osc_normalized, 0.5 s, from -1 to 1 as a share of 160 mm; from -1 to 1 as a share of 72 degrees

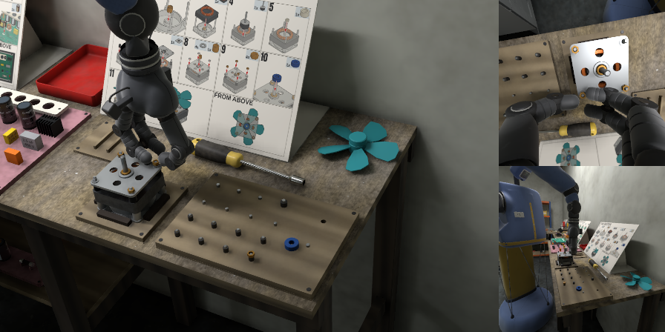R 667 23 64, 0 -1 -100, -71 71 0, 8, tips 0 -16 159, 15 15 160, -15 14 160. Camera 787 -917 766, 2 79 -62, 99 -9 -7

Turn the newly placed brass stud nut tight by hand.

[-0.003, 0.004, 0.005, -0.001, 0.002, 0.075, 1.00, 0.000, 0.018, -0.014, 0.000, -0.020, -0.012, 0.000, -0.022, -0.014]
